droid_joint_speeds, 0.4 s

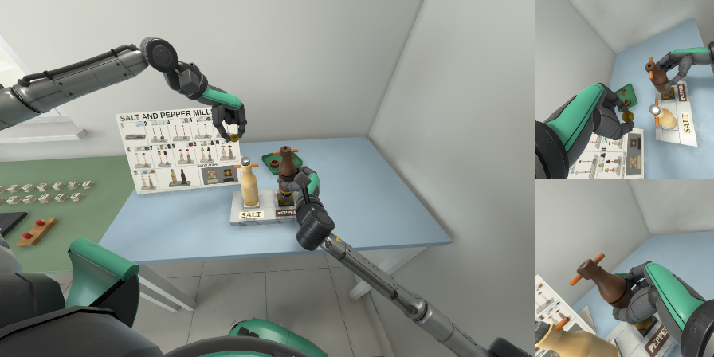R joints 38 18 -68 108 -25 -60 140, 500 123 152, 49 79 -37, 86 -52 4, 46, tips 15 14 124, 21 75 126, 4 76 125, -13 73 122, -28 90 109. L joints 112 80 -97 112 100 -62 -4, 477 281 275, 0 0 -100, -81 58 -1, 9, tips 15 -30 124, 15 -65 126, 7 -45 63, -10 -43 56, -22 -41 51. Torso joints 290. Base. Head 21 40. Camera 113 31 529, 66 28 -70, 36 -93 -3

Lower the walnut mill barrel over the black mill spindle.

[0.00, 0.00, 0.00, 0.00, 0.00, 0.00, 0.00, 0.67, 0.000, 0.000, 0.000, 0.000, 0.000, 0.000, 0.000, 0.000, 0.000, 0.000, 0.000, 0.000, 0.000, 0.000, 0.000, 0.02, 0.14, 0.01, 0.31, -0.52, -0.07, 0.92, 1.00, 0.000, 0.000, 0.000, 0.000, 0.000, 0.000, 0.000, 0.000, 0.000, 0.000, 0.000, 0.000, 0.000, 0.000, 0.000, 0.000, 0.000, 0.000, 0.000, 0.00, 0.00]
